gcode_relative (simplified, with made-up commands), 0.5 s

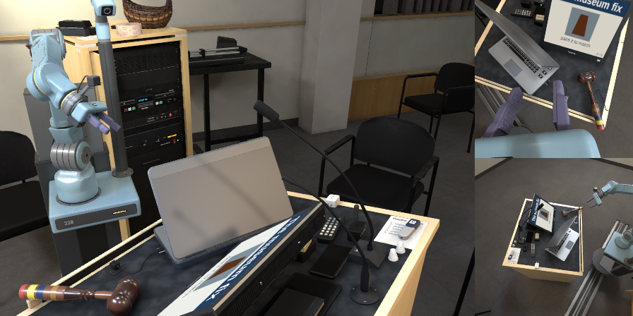R 540 105 1272, 58 60 -55, 80 -55 25, 48. Base. Camera 1557 42 1645, -83 35 -43, 39 92 0

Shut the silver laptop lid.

G91 G1 X67.4 Y80.3 Z-38.6 A11.5 B2.6 C-15.9 S42.6
